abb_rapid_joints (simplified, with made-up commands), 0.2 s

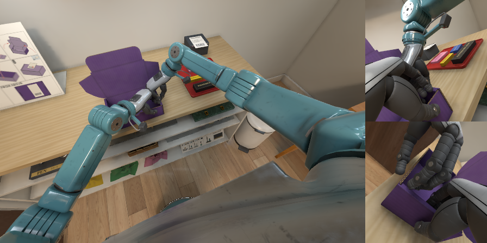R joints 68 15 -51 48 86 -71 -70, 604 -90 32, 2 7 -100, 7 100 7, 10, tips 15 35 124, 21 59 125, 4 61 125. L joints 39 11 -45 97 29 -48 16, 533 -67 70, 15 -43 -89, -76 53 -38, 25, tips 15 -27 124, 20 -67 126, 4 -67 126. Torso joints 248. Base. Camera 155 -27 528, 49 -21 -84, -39 -92 0
T_ROB_R: MoveAbsJ [68.0,14.9,-50.6,48.4,85.6,-71.4,-70.1], v10, fine, tool0;
T_ROB_R: g_MoveTo 10.0;
T_ROB_R: Set_thumb [14.7,34.8,123.6];
T_ROB_R: Set_index [21.2,58.8,125.1];
T_ROB_R: Set_middle [4.4,60.7,125.1];
T_ROB_L: MoveAbsJ [38.9,10.8,-45.0,96.8,28.6,-47.8,16.5], v10, fine, tool0;
T_ROB_L: g_MoveTo 24.7;
T_ROB_L: Set_thumb [15.2,-27.1,124.1];
T_ROB_L: Set_index [20.5,-66.8,126.0];
T_ROB_L: Set_middle [4.5,-66.8,125.6];
Set_torso [248.4];
Set_base [0.0,0.0,0.0];

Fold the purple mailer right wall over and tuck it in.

T_ROB_R: MoveAbsJ [71.3,15.0,-51.1,50.0,84.8,-75.3,-66.6], v150, fine, tool0;
T_ROB_R: g_MoveTo 27.3;
T_ROB_R: Set_thumb [15.7,23.8,123.6];
T_ROB_R: Set_index [21.2,66.8,125.1];
T_ROB_R: Set_middle [4.5,67.8,125.1];
T_ROB_L: MoveAbsJ [39.1,10.5,-45.3,95.8,28.3,-48.3,16.5], v30, fine, tool0;
T_ROB_L: g_MoveTo 24.6;
T_ROB_L: Set_thumb [15.2,-27.2,124.1];
T_ROB_L: Set_index [19.7,-66.5,125.9];
T_ROB_L: Set_middle [4.5,-66.9,125.5];
